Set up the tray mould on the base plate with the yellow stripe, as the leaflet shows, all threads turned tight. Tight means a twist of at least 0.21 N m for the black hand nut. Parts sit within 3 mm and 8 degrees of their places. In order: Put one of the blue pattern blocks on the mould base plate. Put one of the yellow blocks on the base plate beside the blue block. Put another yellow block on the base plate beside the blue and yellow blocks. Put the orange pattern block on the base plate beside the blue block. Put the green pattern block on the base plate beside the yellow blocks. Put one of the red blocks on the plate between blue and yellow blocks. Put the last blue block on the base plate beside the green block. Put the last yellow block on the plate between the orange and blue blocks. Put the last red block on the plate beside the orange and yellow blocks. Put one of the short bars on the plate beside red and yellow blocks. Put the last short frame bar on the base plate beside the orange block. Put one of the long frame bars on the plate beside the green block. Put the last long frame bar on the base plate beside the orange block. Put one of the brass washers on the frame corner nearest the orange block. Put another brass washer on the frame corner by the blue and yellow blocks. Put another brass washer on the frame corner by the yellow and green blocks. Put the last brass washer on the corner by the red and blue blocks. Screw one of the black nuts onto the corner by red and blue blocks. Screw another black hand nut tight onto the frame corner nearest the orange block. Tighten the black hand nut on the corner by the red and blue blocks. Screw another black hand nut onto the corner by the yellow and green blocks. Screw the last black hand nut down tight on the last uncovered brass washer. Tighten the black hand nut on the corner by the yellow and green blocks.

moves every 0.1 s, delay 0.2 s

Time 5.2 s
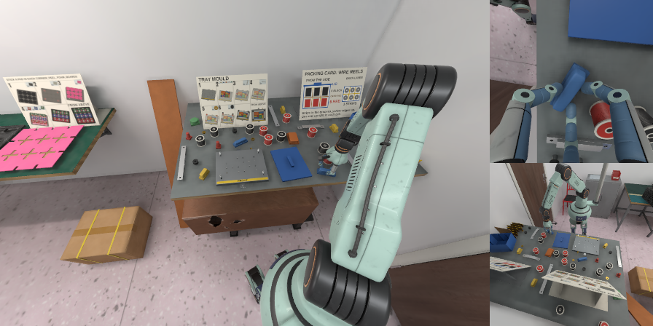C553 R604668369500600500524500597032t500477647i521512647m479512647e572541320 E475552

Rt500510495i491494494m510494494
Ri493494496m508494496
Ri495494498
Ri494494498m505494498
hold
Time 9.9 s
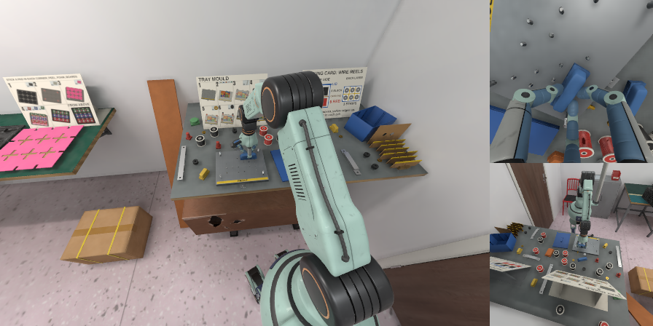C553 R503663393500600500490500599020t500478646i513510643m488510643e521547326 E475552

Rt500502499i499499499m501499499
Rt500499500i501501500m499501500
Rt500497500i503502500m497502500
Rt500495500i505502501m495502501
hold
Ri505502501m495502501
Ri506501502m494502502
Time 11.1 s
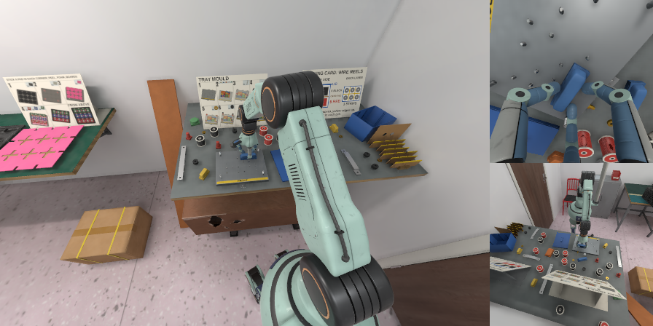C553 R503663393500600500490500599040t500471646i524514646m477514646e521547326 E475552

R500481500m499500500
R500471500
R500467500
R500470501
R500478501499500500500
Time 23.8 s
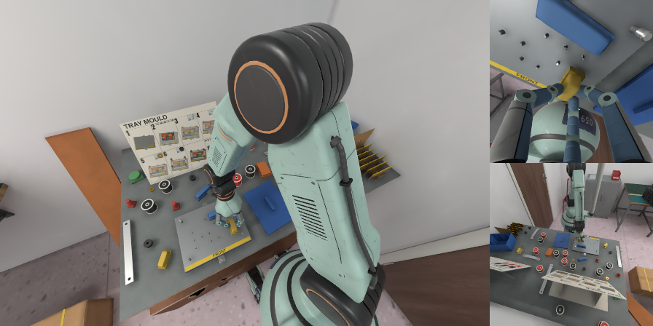C553 R486658300514594470592499540018t500478647i513510649m492509648e509522293 E475552

R499504500500500499500
R500504500
R500504500
R501503500
hold
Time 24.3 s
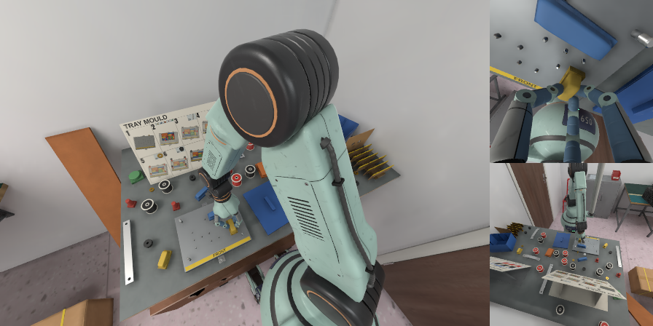C553 R486660300517594472591495541018t500478647i513510649m492509648e507524293 E475552

R500500500
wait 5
R501500499t500496499i504499500m498501500
Rt500497499i505498500m497502500
Rt500496499i506497500
Rt500496499i505498500
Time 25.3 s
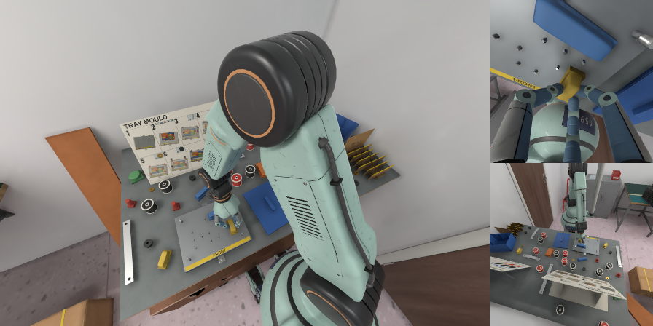C553 R486660300517594472591495540019t500477647i513510649m492509648e506524293 E475552

Rt500496499i504500499
Rt500493500i503502499m501499500
Rt500492501i500504499
Ri496501498
Ri495499499m499498499
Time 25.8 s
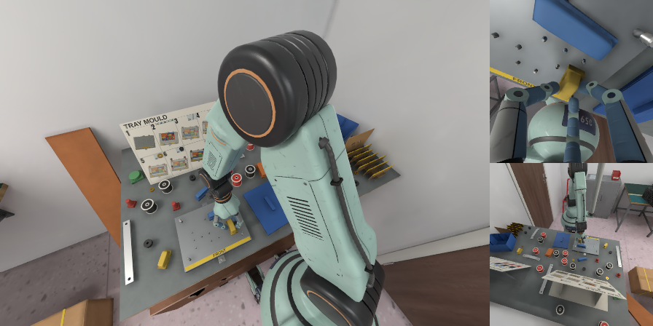C553 R486660300517594472591495540029t500469646i520508648m489511648e506524293 E475552

Rm497499499
Rm496499500
Rt500501500m498499499
hold
hold
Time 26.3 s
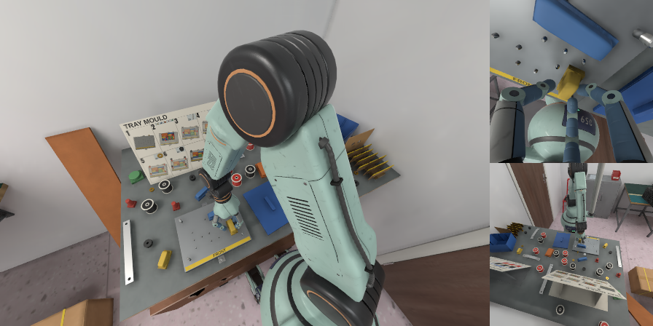C553 R486660300517594472591495540030t500464646i516509647m488509648e506524293 E475552

hold
R500500501
hold
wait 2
R502491503500498501500t500511500i499500500m498500500
R506482508500496502500t500512500
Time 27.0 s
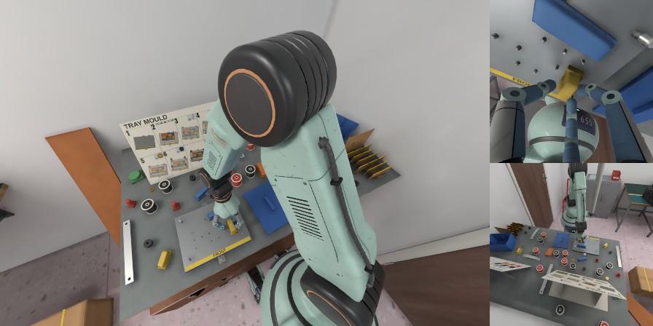C553 R486660301517594472591495540029t500465646i515509647m487508647e506524293 E475552

R516481521500489504500t500512500
R527484534500482506500t500504500i498499499m501500499
R533488544500480507500t500502498i494496497m505497497
R536492548500480507500t500504500i501500500m500501500
R538495551501481506500i502501501m498501501
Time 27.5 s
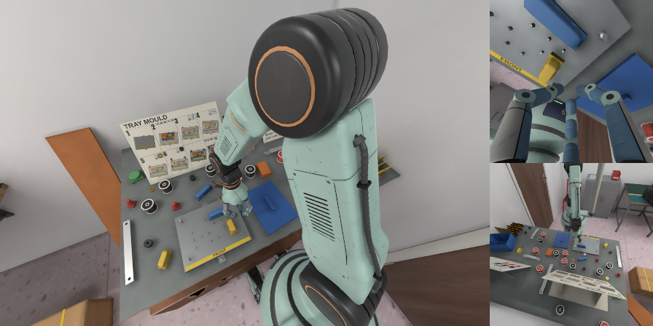C553 R494652312515596475582502558020t500478646i514508646m486508646e515519292 E475552

R538497551502482505500
R538498550501483505500i499499500m501499500
R538498551501483505500t500504498i494496497m506496497
R537500550502484504500t500502500i501500500m499501500
R538500551502484504500
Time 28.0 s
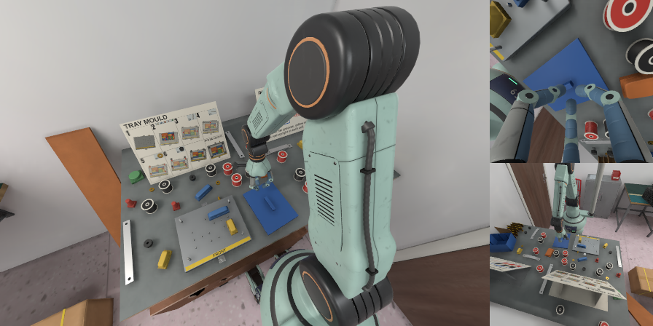C553 R516650339511597480557510582016t500482646i513508646m487507646e525520299 E475552

R538501550502484503500t500499501
R539502551502484503500
R539502552502484504500
R538503551502484504500
R538504552503483503500
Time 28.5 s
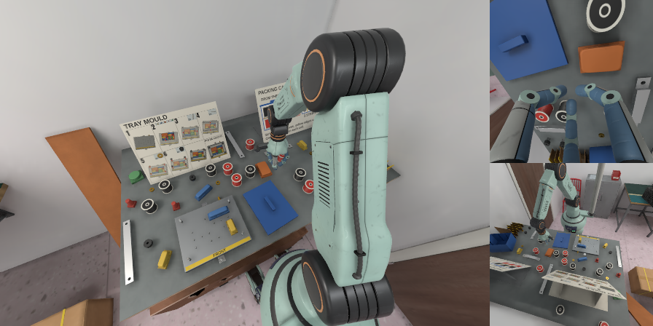C553 R537650366508599486529512595017t500483646i514508646m485508646e534527311 E475552

R537504550503483503500
R538504551503483503500
R538505551503483503500
R538506551503482503500
R537508550504481503500
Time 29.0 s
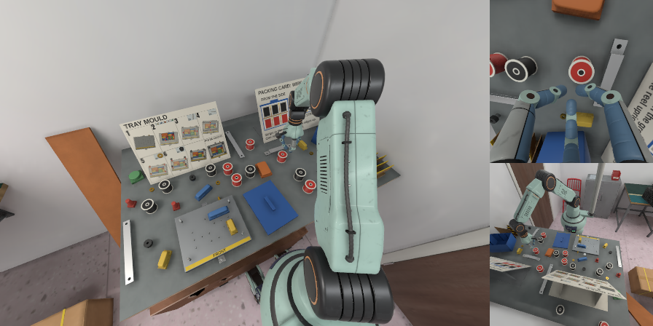C553 R558651394505600491497509600018t500483646i515508646m485509646e545541325 E475552

R535509547504480503500
R531510542504480502500
R524511532504482502500
R515511521503486502500
R507507511502492501500
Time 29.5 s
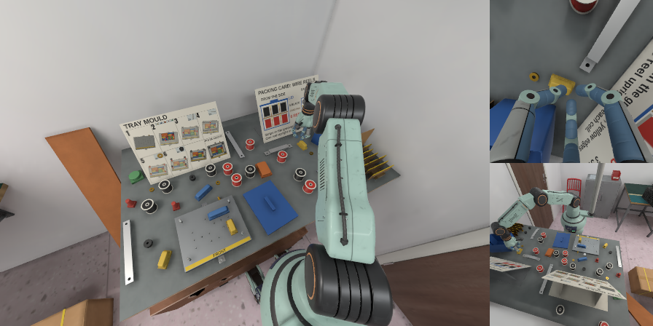C553 R577655418501600497462503592018t500483646i515508646m485509646e557565338 E475552

hold
hold
hold
Rt500496499i500501500
Rt500495500
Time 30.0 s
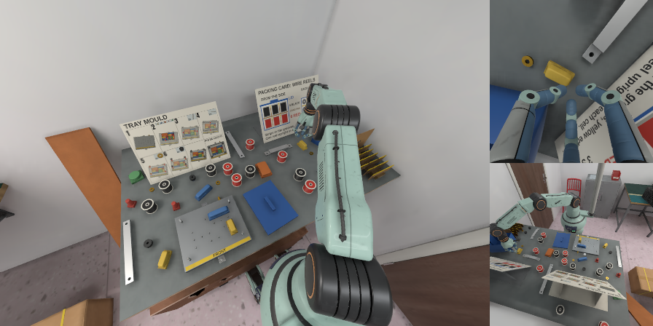C553 R580657422500600500453501588018t500483646i515508646m485509646e561573341 E475552

R500500500t500491502
Rt500491502
Rt500491502
Rt500491502
Rt500491501
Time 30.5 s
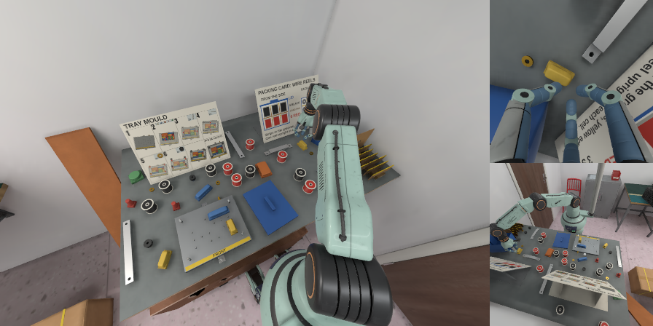C553 R580657422500600500453500588025t500473648i514509646m485509646e561573341 E475552

Rt500490501
Rt500490501
Rt500490500
Rt500490500
Rt500490500
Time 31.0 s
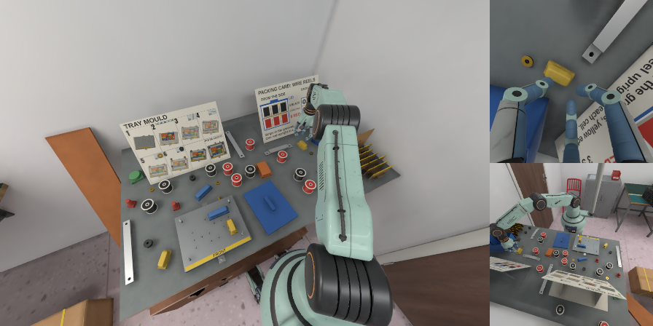C553 R580657422500600500453500588035t500457650i514509646m485509646e561573341 E475552

Rt500497498
Rt500490499
Rt500490499
Rt500490499
Rt500490498
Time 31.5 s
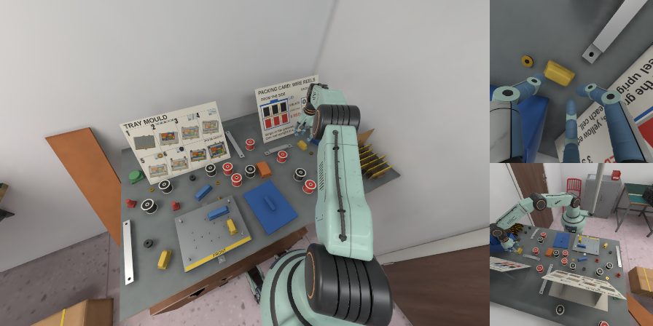C553 R580657422500600500453500588044t500444649i514509646m485509646e561573341 E475552

Rt500491498
hold
hold
hold
hold
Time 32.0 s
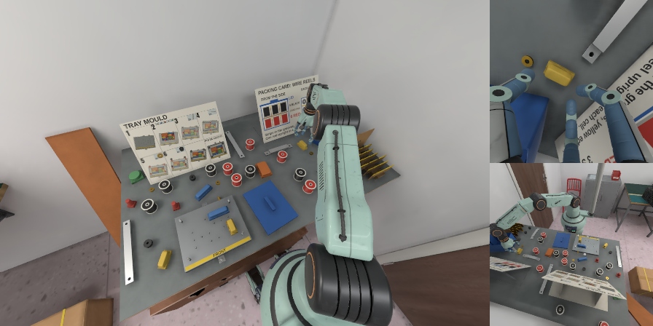C553 R580657422500600500453500588053t500430647i514509646m485509646e561573341 E475552

R500505498501499500500
R500511496
R500515497
R500516499
R500515500500499500500
R500511500
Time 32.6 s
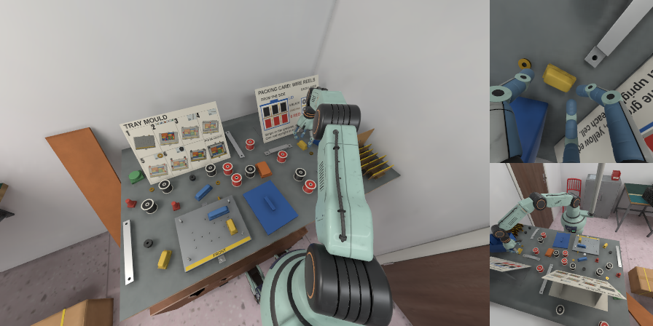C553 R580662421500600500452500588053t500430646i514509646m485509646e561573341 E475552

R500505500
hold
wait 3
Rt500511501i497498500m503498500
hold
Rt500511501
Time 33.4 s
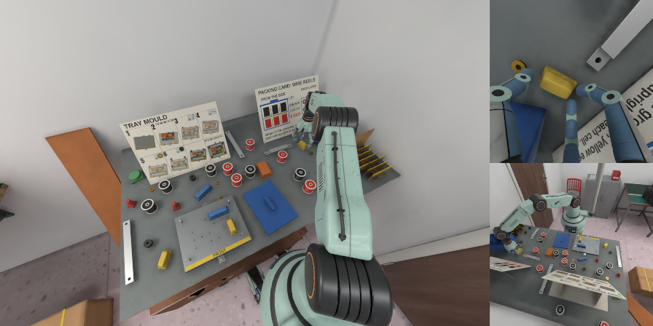C553 R580666421500600500451500587053t500430646i514509646m485509646e561575341 E475552

Rt500510500i497498500m503498500
Rt500508500i497498500m503498500
Rt500508499
Rt500508499i497498500m503498500
Rt500509499
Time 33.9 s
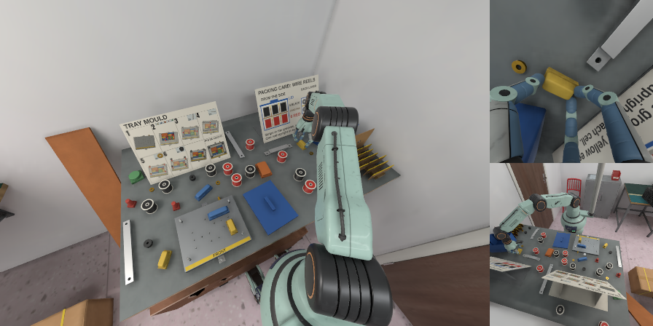C553 R580666421500600500451500587036t500446647i511507647m489506646e561575341 E475552

R499501501t500511499i498497500m503498500
Rt500512499i498495500
Ri498494499m502497500
Rt500512499i497492498m502496500
R500501500
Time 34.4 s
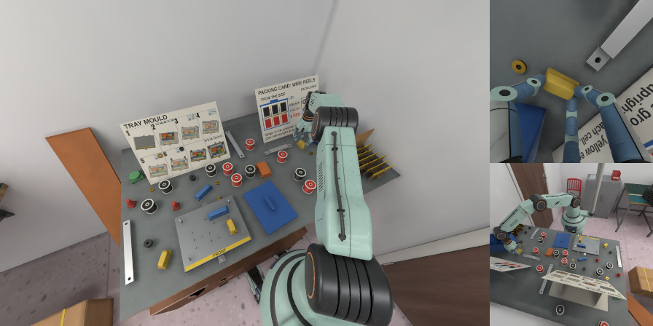C553 R580666422500600500451500587034t500449647i510507648m490507648e561575341 E475552

R499493499
R497484497500499500500
R489475489500494500500
R480471479500488500500
R471473470500485500500
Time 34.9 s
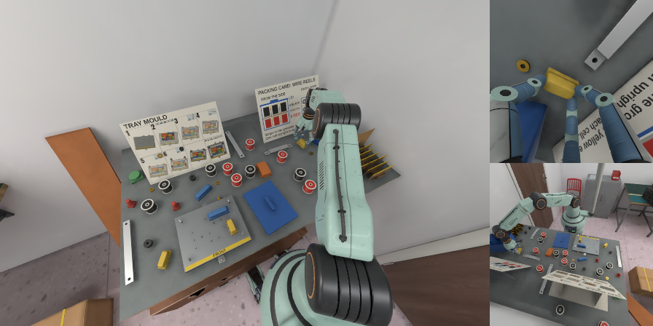C553 R579661420500600501450500586034t500449647i511507649m490507649e560572340 E475552

R466477465499485500500
R462480461499485500500
R462483460499486500500
R462486460499487500500
R462488460499487500500
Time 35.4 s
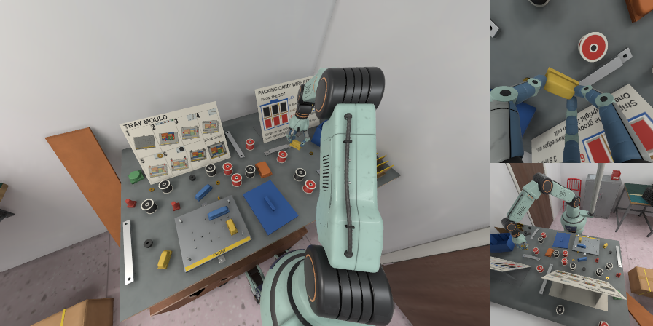C553 R561648403500600501428499569034t500449647i511507649m490507649e550545328 E475552

R460489459499487500500
R460489459499487500500
R460491459499487500500
R461492459499488501500
R461493460499488501500
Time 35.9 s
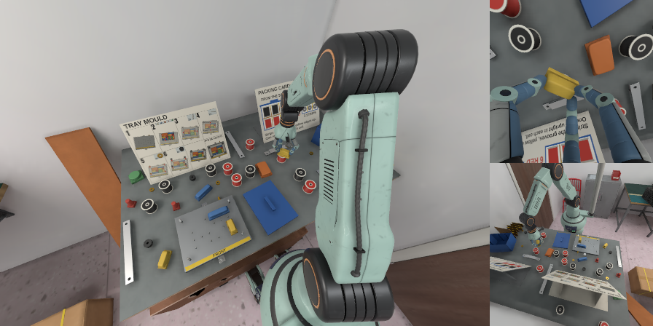C553 R540642381501600501413500550034t500449647i511507649m490507649e539528313 E475552

R460494459499488500500
R461496459499488500500
R460496459499488500500
R461497460499488500500
R461498460499488501500
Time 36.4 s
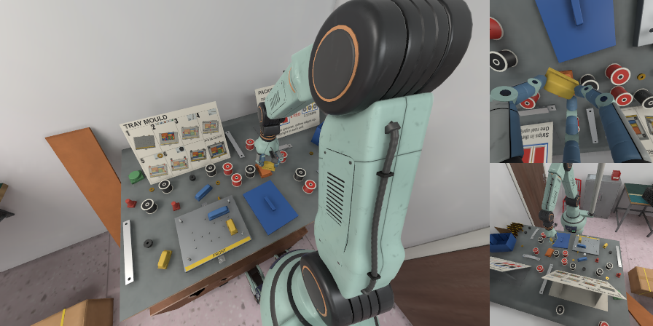C553 R518639358501600501404500529034t500449647i511507649m490507649e532518297 E475552

R460499459499488501500
R459500459499487501500
R460502459499487500500
R460503459499487500500
R460505460499486501500
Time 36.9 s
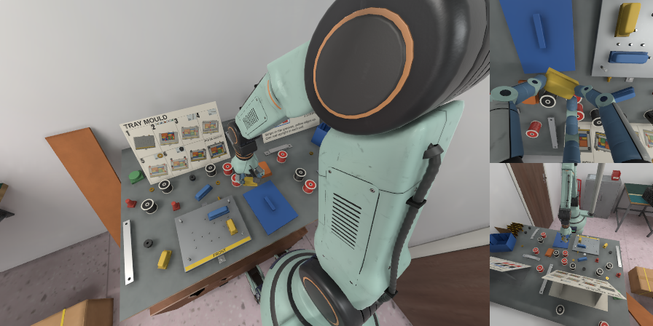C553 R496639336501600501400501505034t500450647i511507649m490507649e527513285 E475552

R460506461499486501500
R461510461499486501500
R462514461499484501500
R466519466499484500500
R472522473499485500500
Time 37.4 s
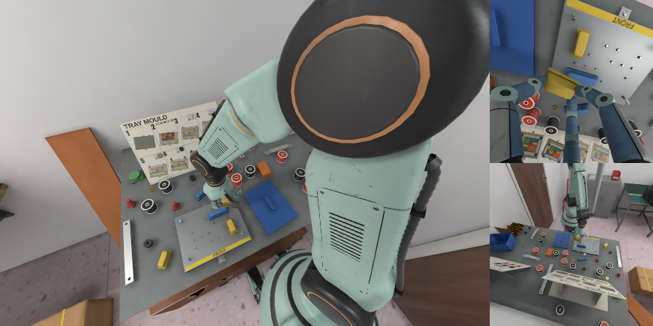C553 R476642316501600501402501482034t500450647i511507649m490507649e520513280 E475552

R482522483499489501500
R491519492499494501500
R497511497
R499504499
hold
